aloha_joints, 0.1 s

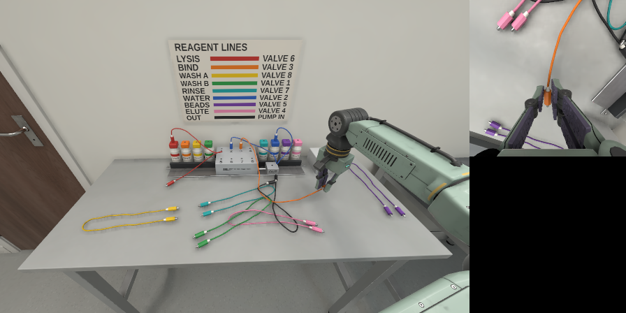R joints 75 107 -87 91 103 -91 70, 715 -262 922, 4 -6 -100, 80 60 0, 13. Torso joints 618. Base. Head 6 36. Camera 243 9 1364, 81 8 -58, 10 -100 0
[1.303, 1.865, -1.520, 1.593, 1.797, -1.587, 1.223, 0.11, 0.618, 0.000, 0.000, 0.000, 0.100, 0.621]

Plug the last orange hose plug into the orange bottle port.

[1.306, 1.866, -1.517, 1.598, 1.798, -1.589, 1.218, 0.00, 0.618, 0.000, 0.000, 0.000, 0.099, 0.623]
